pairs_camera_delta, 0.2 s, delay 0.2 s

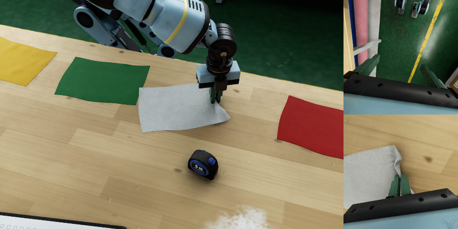R 127 -48 1055, 2 64 77, 99 -12 8, 5. L 251 -539 1164, 2 63 77, 29 -74 60, 110. Camera 802, -2 -63 -77

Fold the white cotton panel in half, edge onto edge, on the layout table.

R: position x=-8 y=+3 z=+1 grip=-1 | L: position x=+0 y=+0 z=+0
